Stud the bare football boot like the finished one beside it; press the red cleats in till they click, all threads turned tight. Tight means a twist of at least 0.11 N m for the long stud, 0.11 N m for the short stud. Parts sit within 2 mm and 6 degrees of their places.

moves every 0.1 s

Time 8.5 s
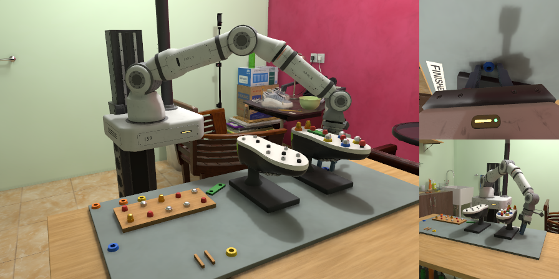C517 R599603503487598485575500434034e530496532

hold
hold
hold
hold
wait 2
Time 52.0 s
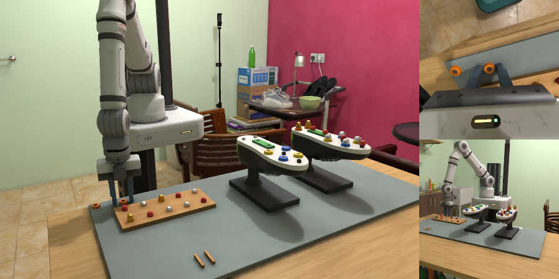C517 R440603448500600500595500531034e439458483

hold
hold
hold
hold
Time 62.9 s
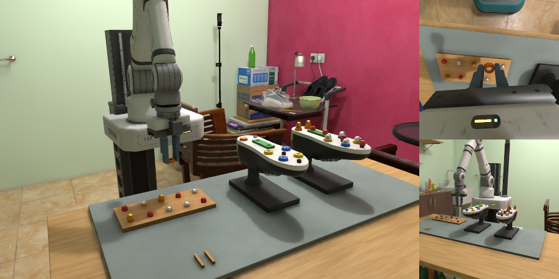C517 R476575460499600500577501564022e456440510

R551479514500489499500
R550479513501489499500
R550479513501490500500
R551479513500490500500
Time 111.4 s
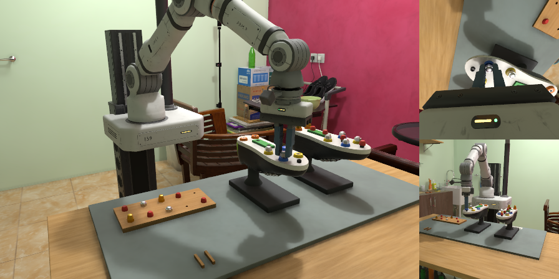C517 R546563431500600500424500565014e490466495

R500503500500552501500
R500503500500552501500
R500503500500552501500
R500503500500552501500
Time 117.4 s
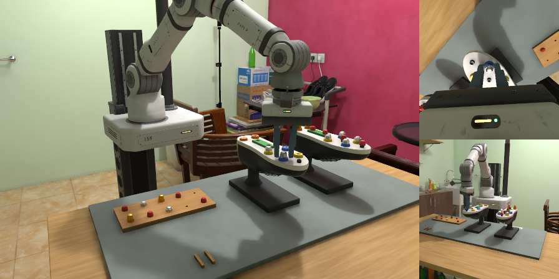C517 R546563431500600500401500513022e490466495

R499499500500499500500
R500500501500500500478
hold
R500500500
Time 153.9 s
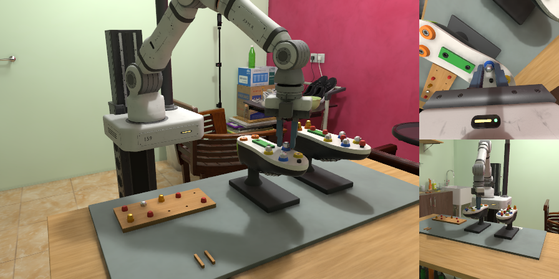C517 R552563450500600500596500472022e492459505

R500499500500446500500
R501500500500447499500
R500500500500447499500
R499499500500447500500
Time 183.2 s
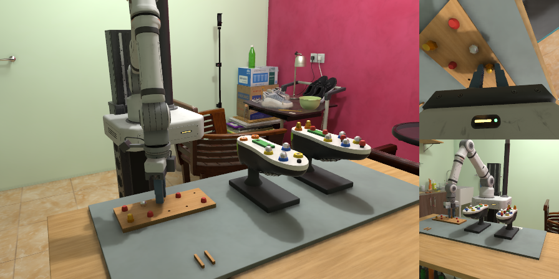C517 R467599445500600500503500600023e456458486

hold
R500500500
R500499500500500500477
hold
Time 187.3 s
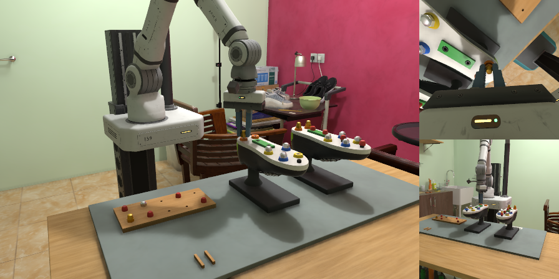C517 R526563473500600500410500543014e475442520

R500503500500555501500
R500503500500555501500
R500503499500555501500
R500503499500555501500
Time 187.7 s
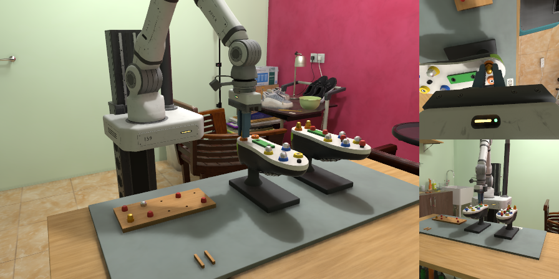C517 R526563473500600500470500595014e475442520

R500503499500555501500
R500503499500555501500
R500503499500555501500
R500503499500556501500
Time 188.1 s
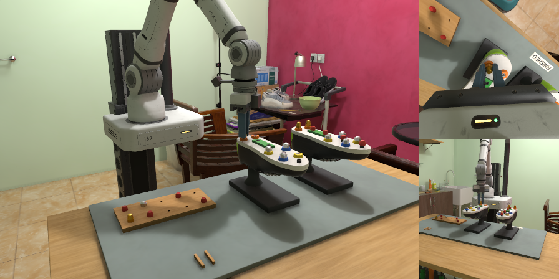C517 R526563473500600500549500587014e475442520

R500503499500556501500
R500503499500555501500
R500503499500555501500
R500503499500555501500
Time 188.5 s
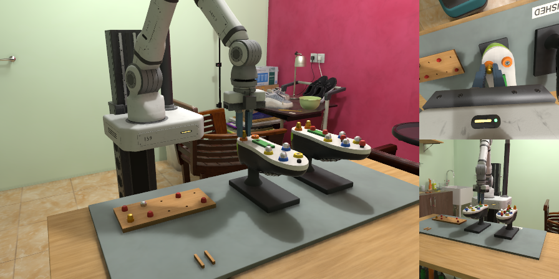C517 R526563473500600500597500523014e475442520

R500503499500555501500
R500503499500555501500
R500503499500555501500
R500503499500555501500
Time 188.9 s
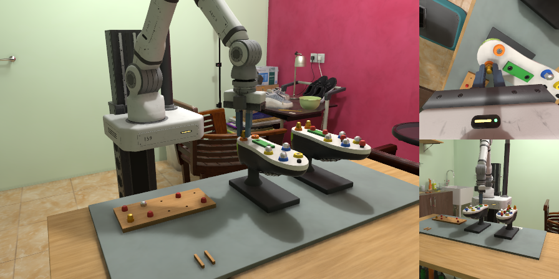C517 R526563473500600500584500445014e475442520

R500503499500555501500
R500503499499555501500
R500503499499556501500
R500503499500556501500
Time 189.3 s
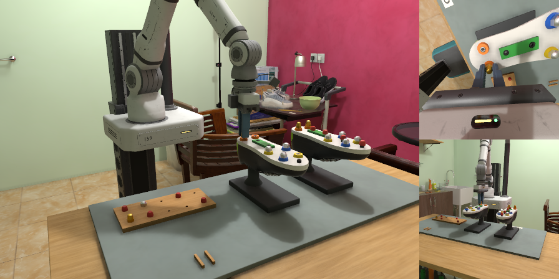C517 R526563473500600500516500401014e476442520

R500503499500555501500
R500502499500552501500
R500502500500539500500
R500502500500524500500
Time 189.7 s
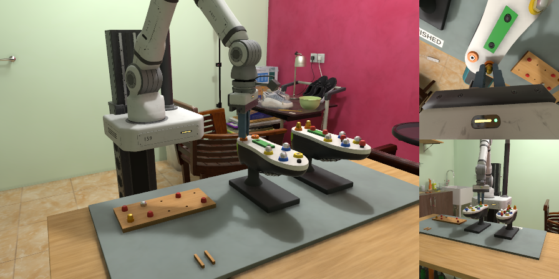C517 R526563473500600500453500412014e475442520

R500502500500511501500
hold
R500502500500501500500
hold
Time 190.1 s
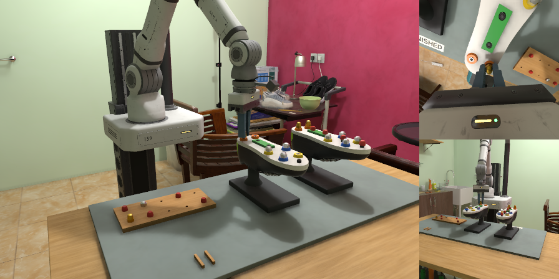C517 R526563473500600500448500415014e475442520

R500502500500500500510
R500502500500500500508
hold
hold
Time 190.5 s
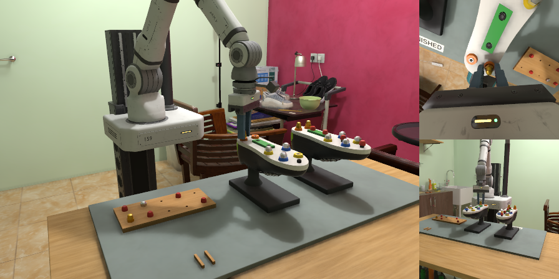C517 R526564473500600500448500415022e476442520

R499499500500496500500
R499499500500478500500
R500500500500458499500
R500500500500448499500
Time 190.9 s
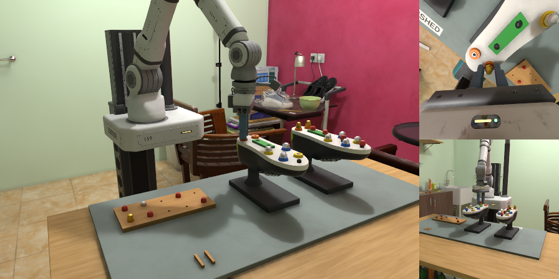C517 R526563473500600500488500401022e476442520

R500499500500447499500
R500499500500447500500
R500500500500446500500
R500500500500446499500
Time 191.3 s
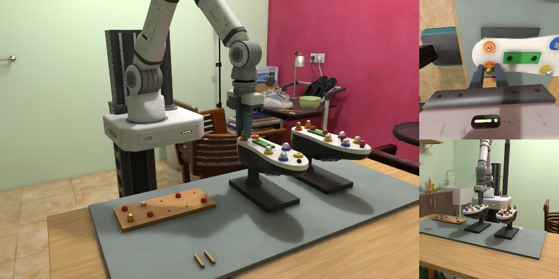C517 R526563473500600500563500422022e476442520

R500500500500447499500
R500500500500447500500
R500500501500446500500
R500500500500446499500
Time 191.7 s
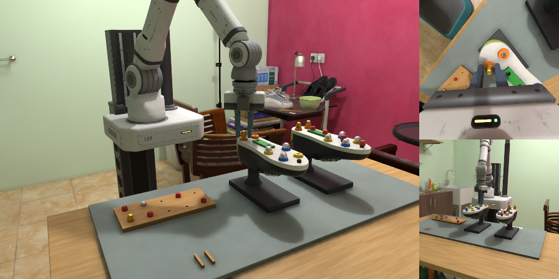C517 R526563473500600500600500492022e476442520

R500500500500447499500
R500500500500447500500
R500500500500447500500
R500500500500446500500
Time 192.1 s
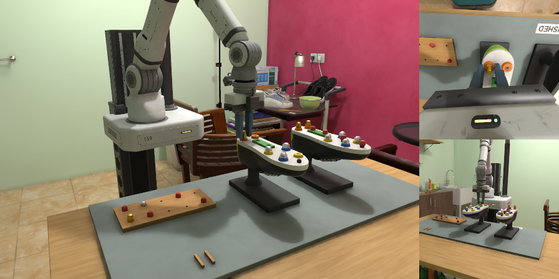C517 R526563473500600500575500566022e476442520

R499500500500446500500
R500500500500447500500
R500500500501447499500
R500499500501446499500
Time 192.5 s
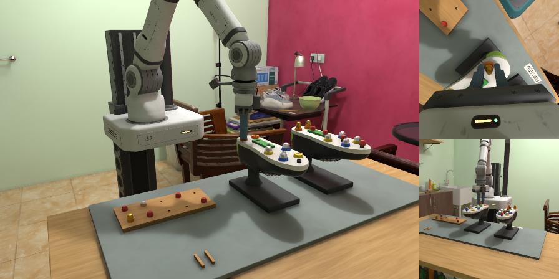C517 R526563473500600501504499600022e476442520

R500499500500446500500
R500500500499447500500
R500500500500447499500
R500500500500447499500
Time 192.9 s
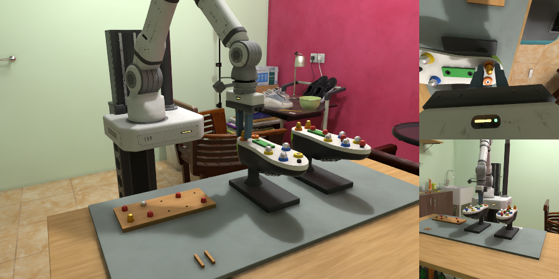C517 R526563473500600500431500573022e476442520

R500500500500446499500
R500500501500446500500
R500500500500450500500
R500500500500469500500
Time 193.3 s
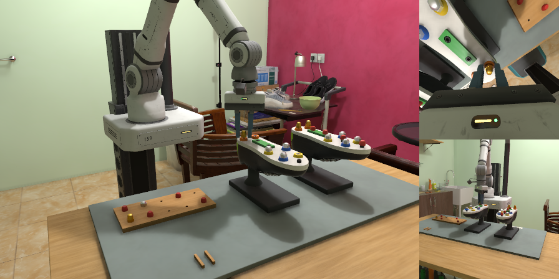C517 R526563473500600500400500506022e476442520

hold
hold
R500499500500500499478
hold
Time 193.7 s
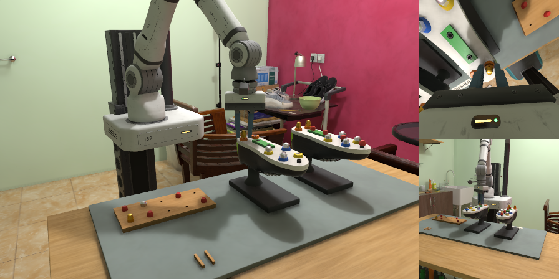C517 R526563473500600500400500503022e476442520

R499500500500500500500
hold
hold
hold
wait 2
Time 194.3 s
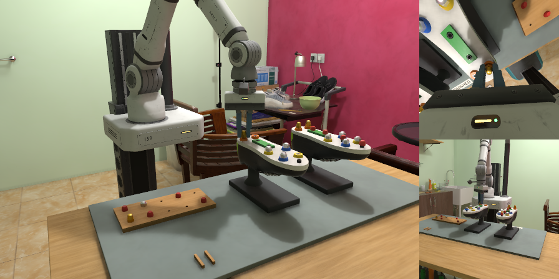C517 R526563473500600500400500503014e475442520

R500500500500522501500
R500500500500545501500
R500500500500553501500
R500500500500553501500
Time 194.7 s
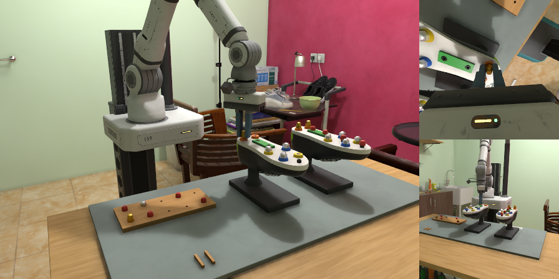C517 R526563473500600500421500561014e476442520

R500500500500553501500
R500500500500554501500
R500500500500554501500
R500500500500553501500
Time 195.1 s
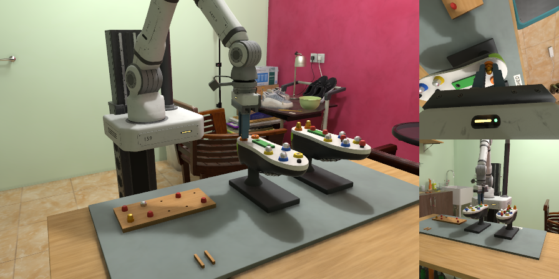C517 R526563473500600500489500599014e476442520

R500500500500553501500
R500500500500554501500
R500500500500554501500
R500500500500553501500
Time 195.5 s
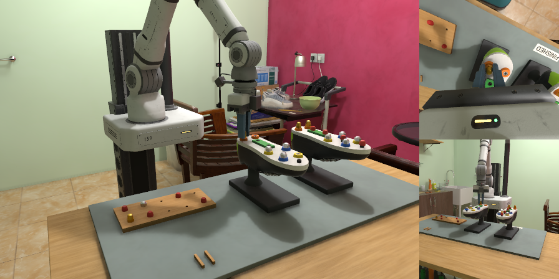C517 R526563473500600500564500577014e476442520

R500500500500553500500
R500500500500554500500
R500500500500554501500
R500500500500553501500
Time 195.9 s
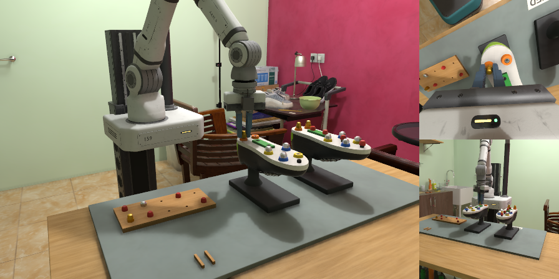C517 R526563473500600500600500507014e476442520

R500500500500553501500
R500500500500554501500
R500500500500554501500
R500500500500553501500
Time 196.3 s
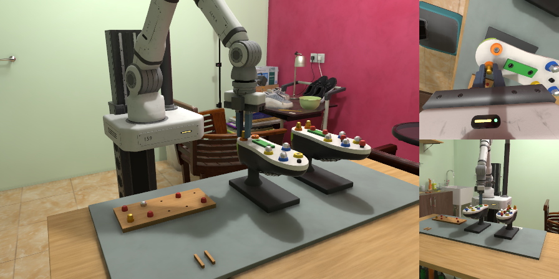C517 R526563473500600500574500433014e476442520

R500500500500553501500
R500500500500554501500
R500500500500554501500
R500500500500553501500
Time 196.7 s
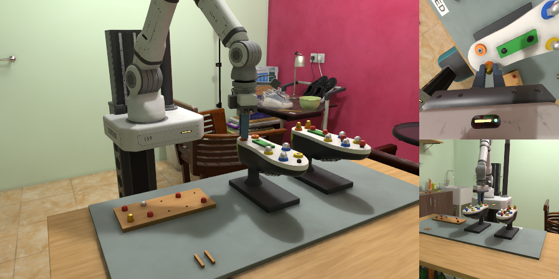C517 R526563473500600500503500400014e476442520

R500500500500553501500
R500499500500550501510
R500499500500531501507
R500499500500511500500
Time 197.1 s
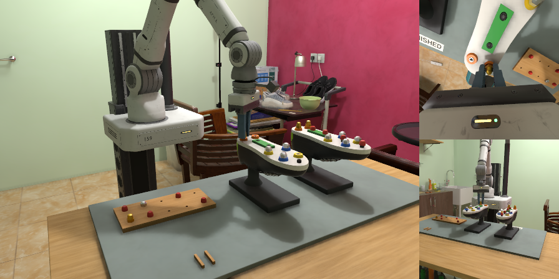C517 R526563473500600500448500415020e476442520

R500500500500502500500
R499500500500496500500
R500500500500477500500
R500500500500458500500
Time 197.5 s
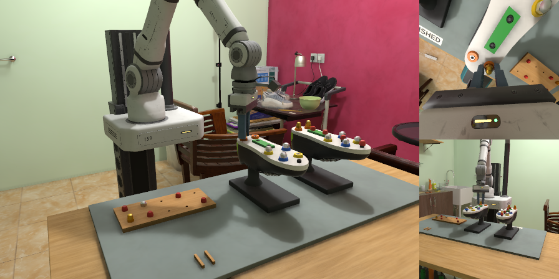C517 R526563473500600500469500405021e476442520

R500500500500449500500
R500500500500447499500
R500499500500446499500
R499499500500446499500
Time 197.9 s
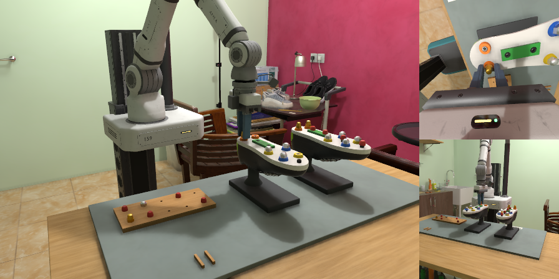C517 R526563473500600500546500411021e476442520

R500500501500447500500
R500500500500447500500
R500500500500446500500
R500500500501446499500
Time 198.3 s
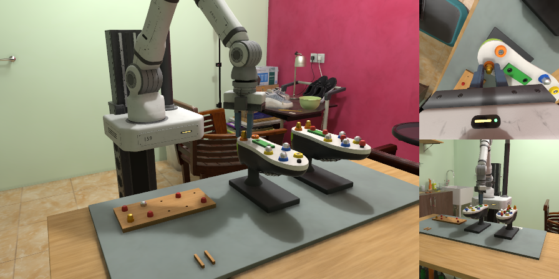C517 R526563473500600500596500472021e476442520

R500500500501447499500
R500500500500447500500
R500500500500446500500
R500499500500446499500
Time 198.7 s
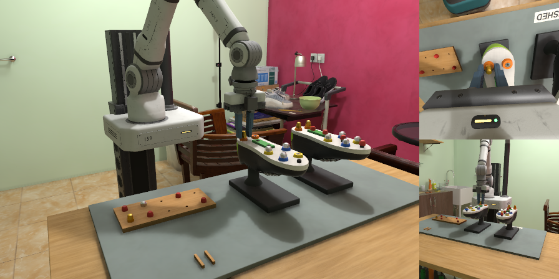C517 R526563473500600500587500550021e476442520

R499499500500447499500
R499500500500447500500
R500500500500447500500
R501500500500447499500
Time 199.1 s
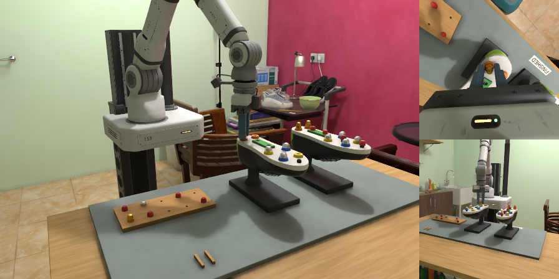C517 R526563473500600500525500597021e476442520

R500500500500446499500
R499500501500446500500
R500500500500447500500
R500499500500447499500
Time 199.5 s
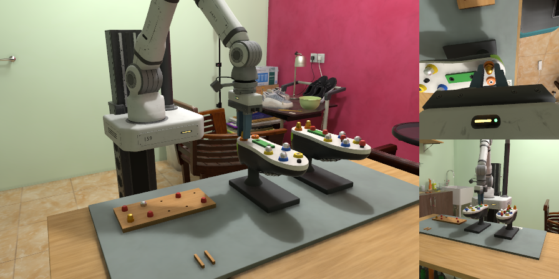C517 R526563473500600500447500585021e476442520

R500499500500446499500
R500500500500446499500
R500500500500447500500
R500500500500451500500
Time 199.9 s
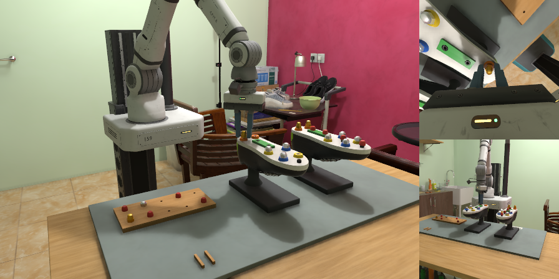C517 R526563473500600500402500521021e476442520

R500500500500469500500
R500500500500489500500
hold
R500499500500500499478
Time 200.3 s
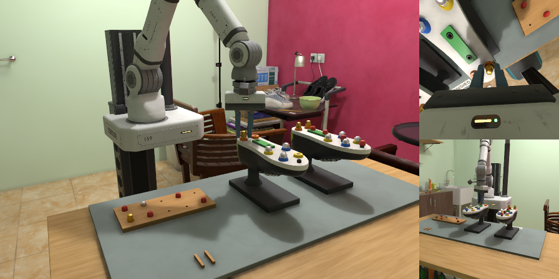C517 R526563473500600500400500503021e476442520

hold
R499500500500500500500
hold
hold
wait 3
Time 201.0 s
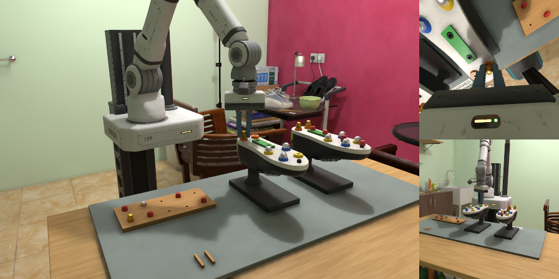C517 R526563473500600500400500503014e475442520

R500500500500522501500
R500500500500545501500
R500500500500553501500
R500500500500553501500
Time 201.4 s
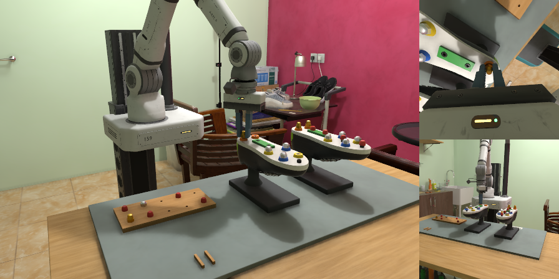C517 R526563473500600500415500553014e475442520

R500500500500553501500
R500500500500554501500
R500500500500554501500
R500500500500553501500
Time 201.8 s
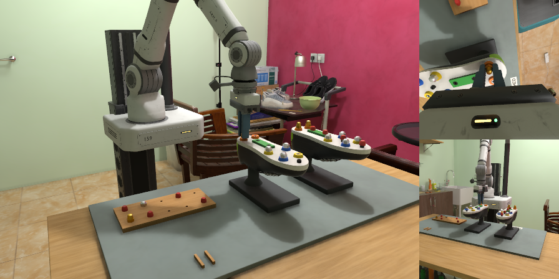C517 R526563473500600500479500598014e476442520

R500500500500553501500
R500500500500554500500
R500500500500554500500
R500500500500553501500
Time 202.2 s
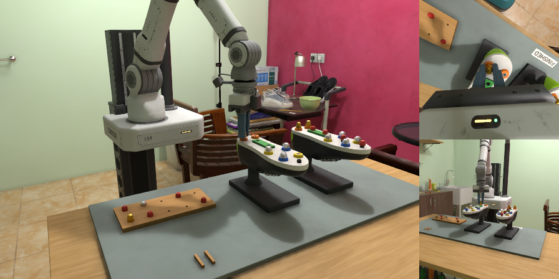C517 R526563473500600500556500583014e475442520

R500500500500553501500
R500500500500554501500
R500500500500554501500
R500500499500553501500
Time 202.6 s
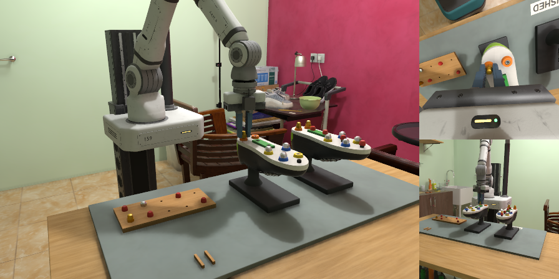C517 R526563473500600500599500517014e476442520

R500500499500553501500
R500500499500554501500
R500500499500554501500
R500500500499553501500
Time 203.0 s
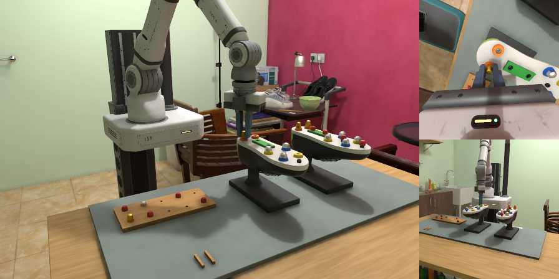C517 R526563473500600501580500441014e476442520

R499500500499553501500
R499500500500554501500
R499500500500554501500
R499500500500553501500
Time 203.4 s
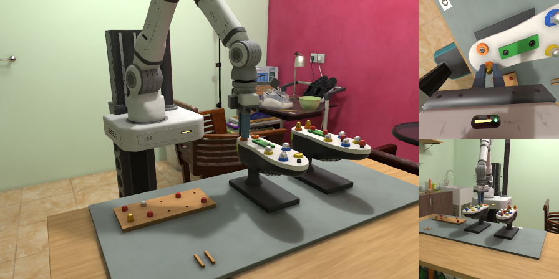C517 R526563473500600500513500401014e476442520

R499500500500553501500
R499500500500550501510
R499500500500532501508
hold
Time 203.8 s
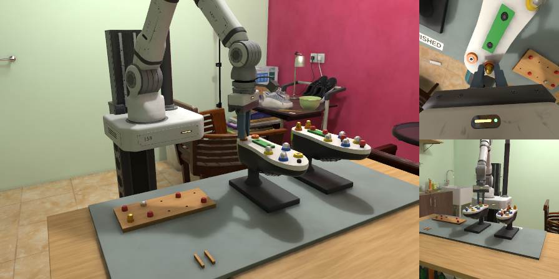C517 R526563473500600500449500414024e476442520

hold
R501499500500496500500
R500499500500478500500
R500500500500458499500
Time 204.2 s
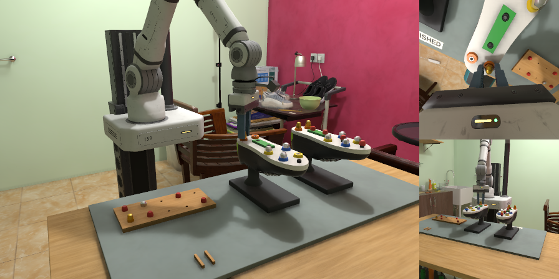C517 R526563473500600500460500408022e476442520

R500500500500448499500
R500500500500446500500
R500500500500446500500
R500500500500447499500
